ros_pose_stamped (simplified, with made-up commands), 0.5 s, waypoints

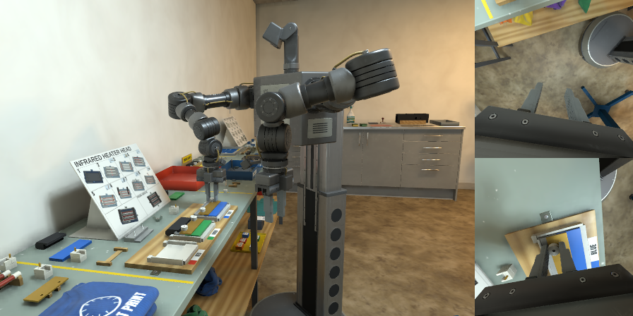R 397 -55 56, 0 -1 -100, -74 68 0, 21. L 413 438 147, -1 0 -100, -93 -37 0, 44. Base. Camera 869 1148 461, -43 -88 -18, -90 44 -2
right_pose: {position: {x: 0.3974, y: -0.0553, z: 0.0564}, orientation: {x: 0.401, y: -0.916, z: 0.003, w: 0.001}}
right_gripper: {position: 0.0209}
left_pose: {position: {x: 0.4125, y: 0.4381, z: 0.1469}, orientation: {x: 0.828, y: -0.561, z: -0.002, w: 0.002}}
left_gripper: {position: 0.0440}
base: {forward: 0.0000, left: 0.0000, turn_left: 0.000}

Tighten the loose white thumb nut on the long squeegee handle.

right_pose: {position: {x: 0.3969, y: -0.0551, z: 0.0567}, orientation: {x: 0.505, y: -0.863, z: 0.002, w: 0.002}}
right_gripper: {position: 0.0359}
left_pose: {position: {x: 0.4121, y: 0.4385, z: 0.1467}, orientation: {x: 0.828, y: -0.561, z: -0.002, w: 0.002}}
